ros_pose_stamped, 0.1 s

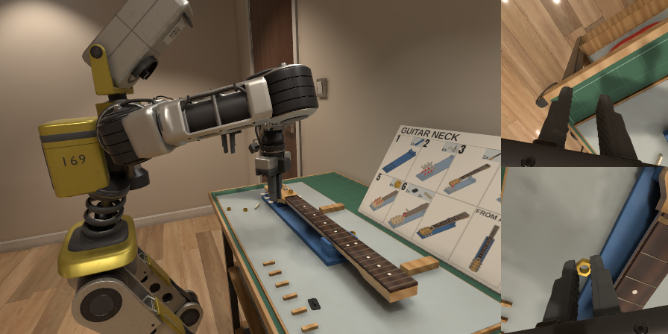R 403 -117 108, 0 -1 -100, 89 46 -1, 13. L 438 346 164, 0 1 -100, 60 -80 0, 25. Base. Camera 39 -797 402, 38 89 -26, 91 -41 -8
right_pose: {position: {x: 0.4026, y: -0.1167, z: 0.1079}, orientation: {x: 0.520, y: 0.854, z: -0.004, w: 0.001}}
right_gripper: {position: 0.0132}
left_pose: {position: {x: 0.4376, y: 0.3458, z: 0.1644}, orientation: {x: -0.949, y: -0.316, z: -0.003, w: 0.002}}
left_gripper: {position: 0.0249}
base: {forward: 0.0000, left: 0.0000, turn_left: 0.000}

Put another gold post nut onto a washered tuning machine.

right_pose: {position: {x: 0.4307, y: -0.0807, z: 0.1099}, orientation: {x: 0.327, y: 0.945, z: -0.004, w: 0.002}}
right_gripper: {position: 0.0000}
left_pose: {position: {x: 0.4377, y: 0.3460, z: 0.1639}, orientation: {x: -0.949, y: -0.316, z: -0.003, w: 0.002}}
base: {forward: 0.0000, left: -0.0001, turn_left: 0.000}
